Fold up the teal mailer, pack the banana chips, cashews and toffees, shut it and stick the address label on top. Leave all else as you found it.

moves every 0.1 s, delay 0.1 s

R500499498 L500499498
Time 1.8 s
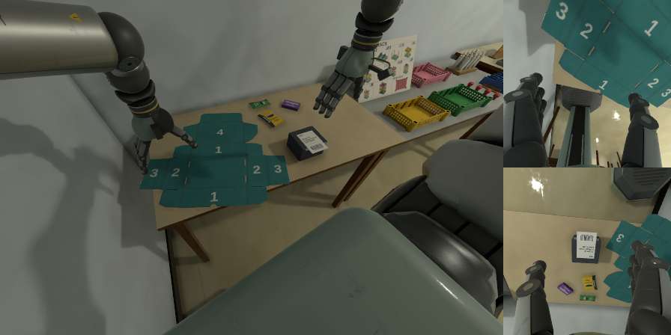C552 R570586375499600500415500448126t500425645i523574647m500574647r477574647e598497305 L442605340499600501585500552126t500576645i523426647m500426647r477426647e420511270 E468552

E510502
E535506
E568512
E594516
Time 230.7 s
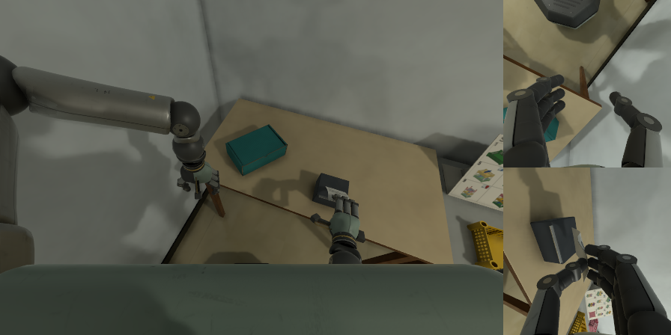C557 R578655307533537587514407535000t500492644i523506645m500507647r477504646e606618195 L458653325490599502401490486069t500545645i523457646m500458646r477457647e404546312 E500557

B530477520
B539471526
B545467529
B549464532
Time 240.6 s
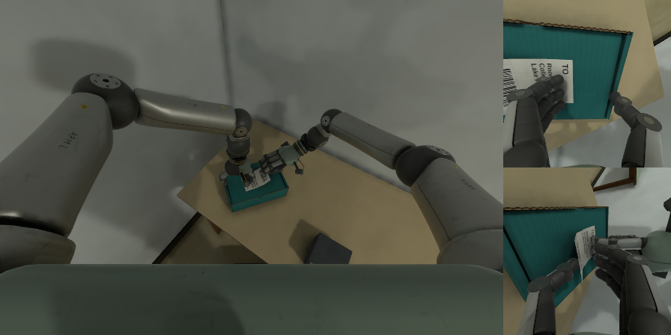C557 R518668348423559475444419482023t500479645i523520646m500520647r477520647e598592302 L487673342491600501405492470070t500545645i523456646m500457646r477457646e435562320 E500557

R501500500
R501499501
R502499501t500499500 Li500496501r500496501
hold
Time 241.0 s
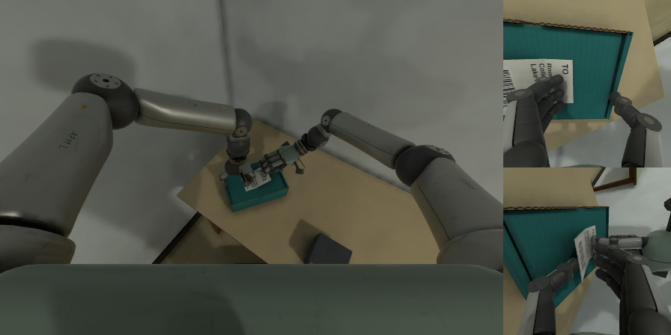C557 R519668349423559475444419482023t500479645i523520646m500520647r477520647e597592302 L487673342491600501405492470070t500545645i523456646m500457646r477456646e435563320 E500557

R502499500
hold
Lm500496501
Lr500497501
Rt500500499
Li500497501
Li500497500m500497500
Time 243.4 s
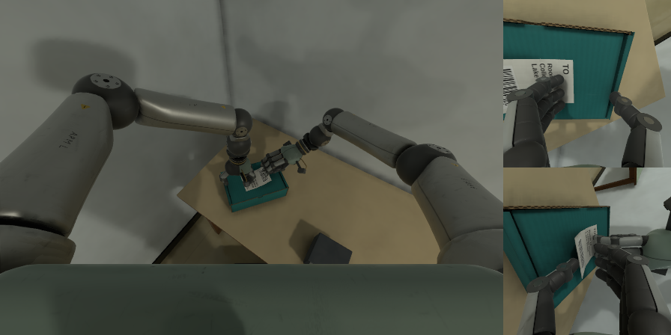C557 R520668349423559475444419482024t500479645i523520646m500520647r477520647e597592302 L487673342491600501405492470070t500545645i523457646m500457646r477457646e435562320 E500557

hold
R510498502
R521496506t500498500i500502500m500502500r500502500 Lr500497501
R527493508t500497500i500503500m500503500r500503500
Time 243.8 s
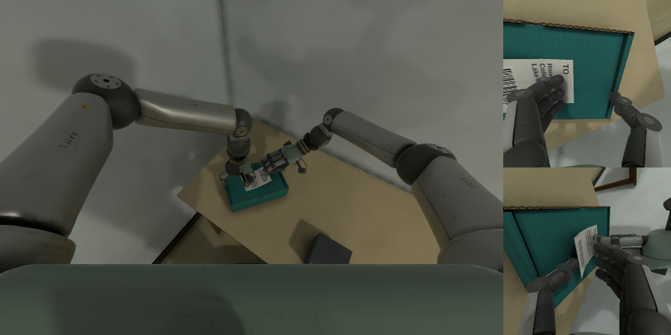C557 R524668350423559475444419482024t500479645i523520646m500520647r477520647e598590303 L487673342491600501405492470070t500545645i523457646m500457646r477457646e435562320 E500557

R528490508501500499500m500503500 L499506499i500498501
R528486508501500498500e506481506 L506506500
R529482509500500498500e506477506 L515505503
R530481510500500497500e504476507 L520505504i500496501
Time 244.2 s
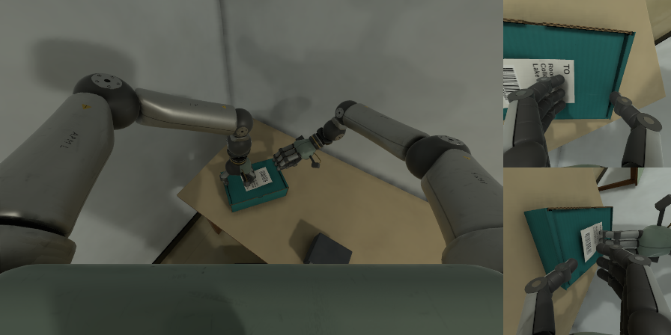C557 R536663354424560476443420481029t500476645i523523646m500523647r477523647e602583305 L489673343491600501405492470068t500545645i523459647m500459647r477459647e439563320 E500557

R530481509501500497500e505477506 L521505504i500495501
R531480509501500497500e503476506 L522505504i500494501m500494501r500494501
R528483507e500477506 L522505504i500492501m500493501r500493501
R517489504500500499500 L521505504i500492500m500492500r500492500
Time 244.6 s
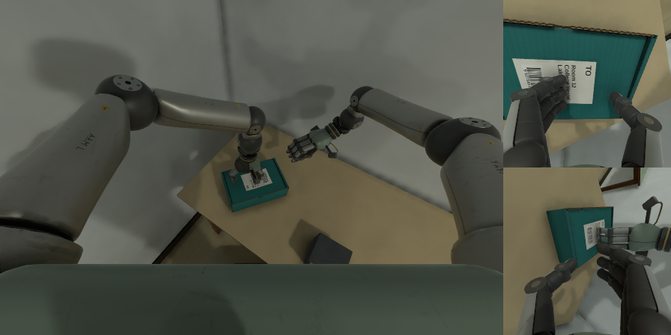C557 R550654359426564477439423481030t500476645i523523646m500523647r477523647e605572306 L498672345490600501405491469068t500545645i523460647m500459647r477460647e448564320 E500557

R505496501 L521505504i500492500
L521505503i500492500m500492500r500492500
L518503502i500492500
R499499499 L504497496e511497499
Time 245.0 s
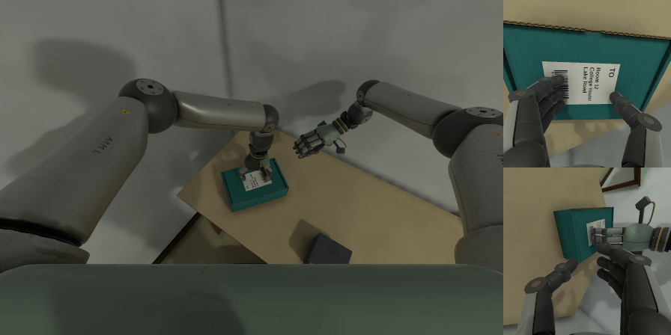C557 R553653359427564477439423481030t500476645i523523646m500523647r477523647e604571306 L505672347490600501405491469071t500545645i523458647m500456647r477457647e455565319 E500557

L487490488m500496500
L469490481i500501500m500502500r500501500
L458495475i500505500m500505500r500504500
L458501475r500505500
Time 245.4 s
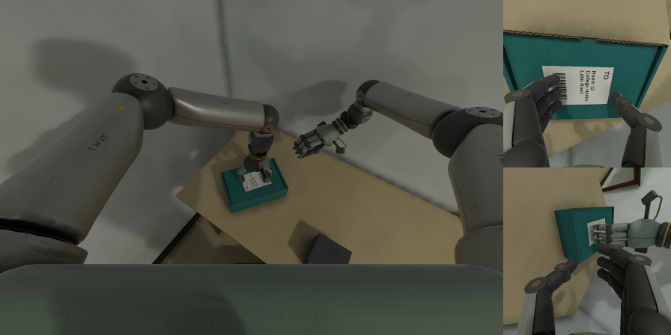C557 R552653359427564477439423481030t500476645i523523646m500523647r477523647e604571305 L498670341489599501405490470074t500544645i523452647m500453647r477452647e443562320 E500557

L465504479i500504500
L480508487m500502500
L495510496e501503500
L509507502
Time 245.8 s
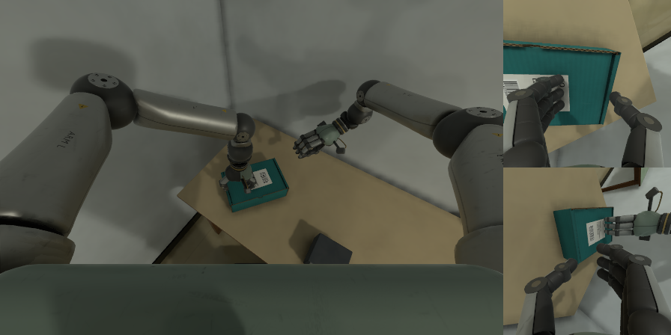C557 R553653359427564477439423481030t500476645i523523646m500523647r477523647e605571306 L487672334489599501405490470071t500544645i523456647m500456647r477456647e435563320 E500557

L517504505
L521504506
L522503506i500497500m500496500
L523503506i500496500r500495500
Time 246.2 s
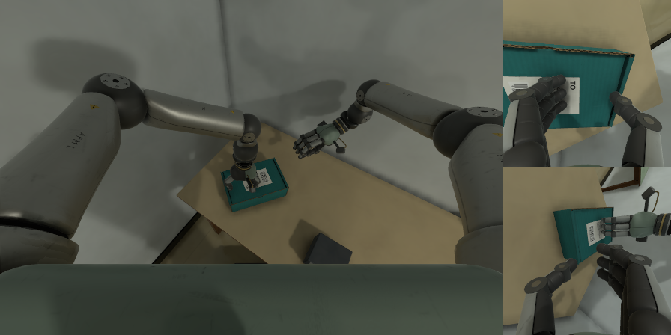C557 R553653359427564477439423481030t500476645i523523646m500523647r477523647e604571306 L493673337490599501405490470067t500545645i523460646m500460646r477460646e440563320 E500557

L523503506i500495500m500494500r500494500
L522503506r500493500
L522503506i500495501m500494501
L522503506i500495501m500494501r500493501
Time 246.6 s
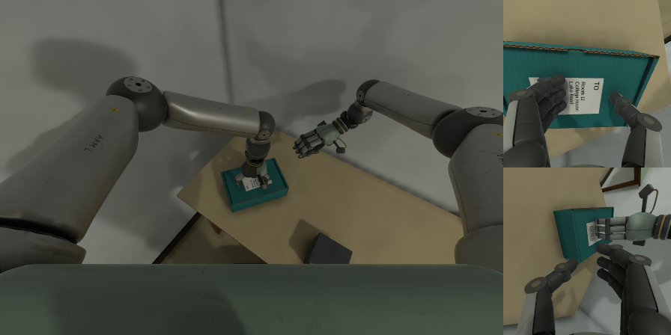C557 R553653359427564477439423481030t500476645i523523646m500523647r477523647e604571306 L503673340490599501405490469068t500545645i523459646m500459646r477459646e452565320 E500557

L521503505
L513504503i500495501m500494501
L505504500i500495500
hold
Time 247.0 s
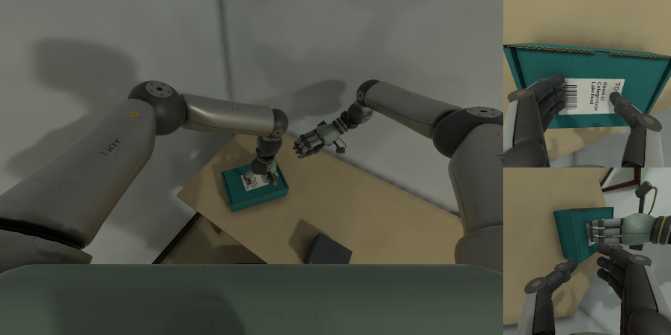C557 R553653359427564477439423481030t500476645i523523646m500523647r477523647e604571306 L510673342490599501405490470069t500545645i523458647m500458647r477457647e458565319 E500557

hold
Lm500494500
hold
R499500498
hold
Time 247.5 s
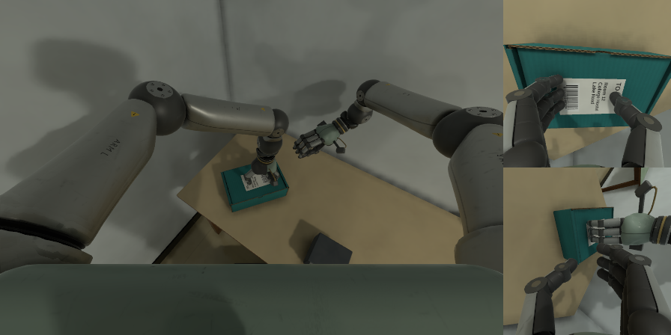C557 R553653359427564477439423481030t500476645i523523646m500523647r477523647e604571306 L510673342490600501405491469070t500545645i523456646m500457646r477457647e458565319 E500557

R499499498
Li500498501
hold
L499500499m500497501
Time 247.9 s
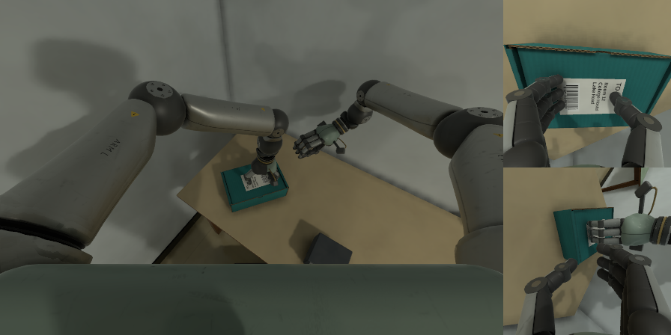C557 R553653359427564477439423481030t500476645i523523646m500523647r477523647e605571306 L510673342490600501405491469072t500545645i523456647m500455646r477457647e458565319 E500557

L496483498
L492465497i500499500m500499500e494471504
L479462492i500502500m500503500r500502500e481462505
L466469486m500504500r500504500e466470504
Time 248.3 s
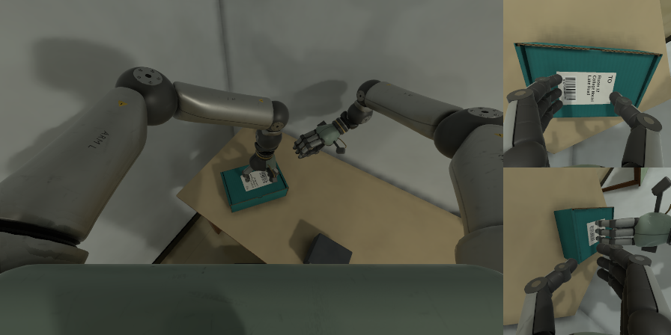C557 R552653359427564477439423481030t500476645i523523646m500523647r477523647e604571305 L506662340489599501405490470074t500545645i523455647m500453647r477453647e452555319 E500557

L457479483m500504500e457481502
L454485483
L454488483
L454489483
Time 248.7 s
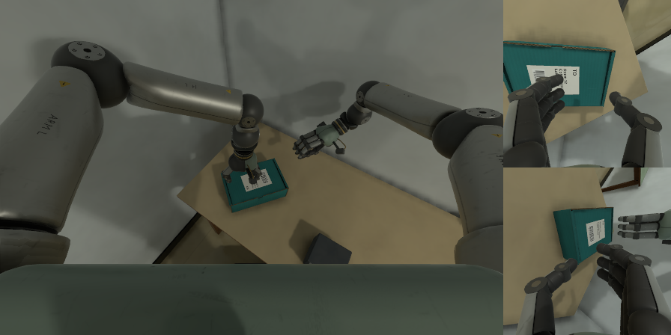C557 R553654359427564477439423481030t500476645i523523646m500523647r477523647e604571306 L490656334489599501405490470070t500544645i523456647m500457647r477456647e437550320 E500557

L455488483
L455488482e457489487
L455487483e460488485
L458488484e463491484
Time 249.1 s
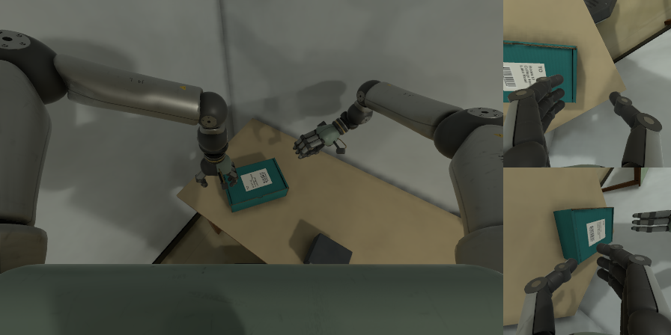C557 R553653359427564477439423481030t500476645i523523646m500523647r477523647e605570305 L470649327489599501405490470070t500544645i523456647m500457647r477457647e417544316 E500557

L474493490
hold
hold
hold
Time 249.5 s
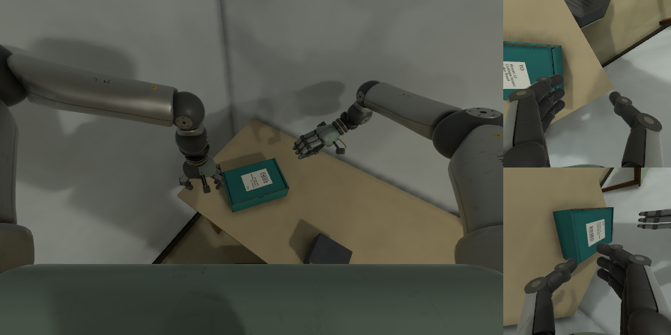C557 R553653359427564477439423481030t500476645i523523646m500523647r477523647e605571306 L461648324490599500405490470070t500544645i523456647m500457647r477457647e406542311 E500557

L500499499
hold
L498499498
L498499499
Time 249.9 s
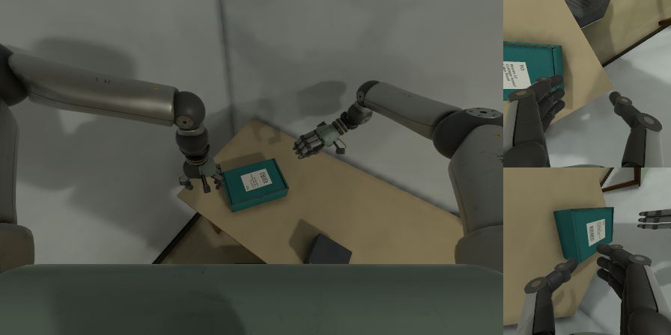C557 R553653359427564477439423481030t500476645i523523646m500523647r477523647e605571306 L461648324489599500405490470070t500544645i523456647m500457647r477457647e406542311 E500557

hold
hold
hold
hold
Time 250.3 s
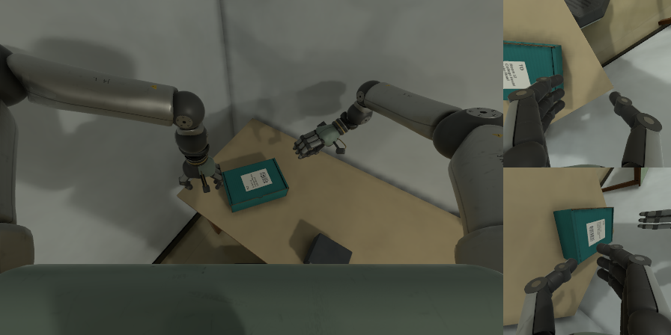C557 R553653359427564477439423481030t500476645i523523646m500523647r477523647e605571305 L460648324489599500405490470070t500544645i523456647m500457647r477457647e405542311 E500557

hold
hold
hold
hold
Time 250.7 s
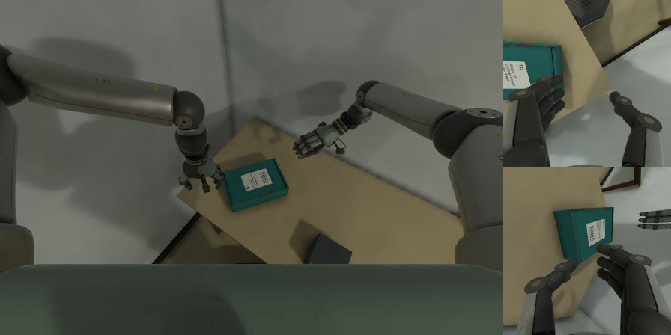C557 R553653359427564477439423481030t500476645i523523646m500523647r477523647e605571305 L461648324489599500405490470070t500544645i523456647m500457647r477457647e405542311 E500557

hold
hold
hold
hold
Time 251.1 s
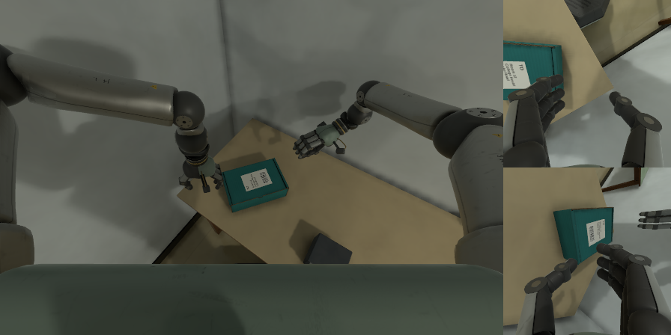C557 R553653359427564477439423481030t500476645i523523646m500523647r477523647e605571305 L461648324489599500405490470070t500544645i523456647m500457647r477457647e405542311 E500557

done
